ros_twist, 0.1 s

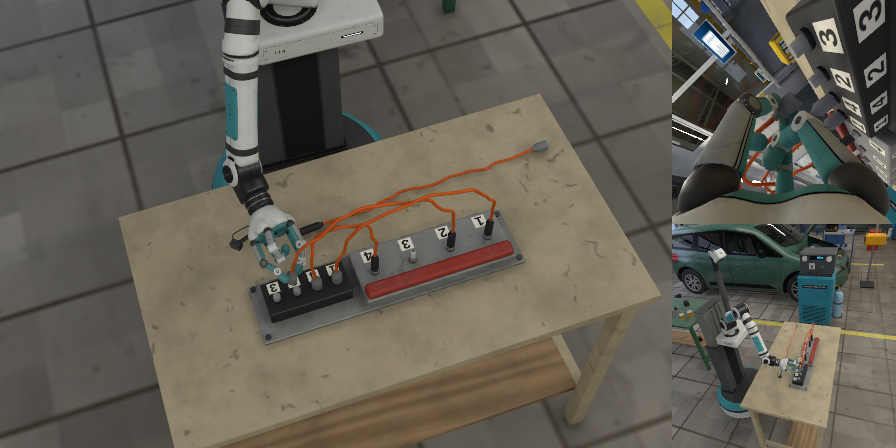R 738 -173 922, 93 18 -31, -18 98 3, 13, tips 0 -20 150, -20 6 93, 8 11 144, -4 10 142, -26 -8 108. Base. Camera 1724 -279 2618, -53 11 -84, 27 96 -4

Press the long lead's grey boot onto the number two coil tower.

twist: {linear: {x: 0.026, y: 0.020, z: -0.009}, angular: {x: 0.11, y: -0.09, z: 0.07}}
gripper: {position: 0.000}
thumb: {thumb_x: 0.000, thumb_y: 0.000, thumb_z: 0.000}
index: {index_x: 0.000, index_y: 0.000, index_z: 0.000}
middle: {middle_x: 0.000, middle_y: 0.000, middle_z: 0.000}
ring: {ring_x: 0.000, ring_y: 0.000, ring_z: 0.000}
little: {little_x: 0.000, little_y: 0.000, little_z: 0.000}
cmd_vel: {linear: {x: 0.000, y: 0.000}, angular: {z: 0.00}}
